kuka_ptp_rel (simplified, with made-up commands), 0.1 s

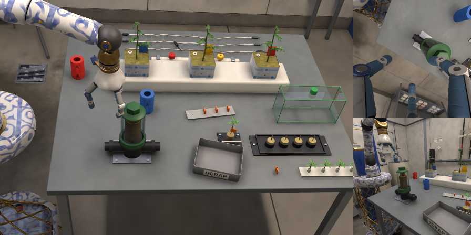R joints 11 15 -6 91 1 74 -13, 486 -125 300, 0 0 -100, 100 -8 0, 86, tips 0 -56 147, 42 24 147, -42 24 147. Torso joints 588. Base. Camera 401 -1164 1326, 20 67 -72, 98 -19 9

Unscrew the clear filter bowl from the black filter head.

PTP_REL {A1 -1.23, A2 0.40, A3 -1.13, A4 -0.47, A5 0.62, A6 -0.14, A7 9.47}
GRIP(69.6)
SET_thumb({thumb_x 0.0, thumb_y 2.6, thumb_z 0.0})
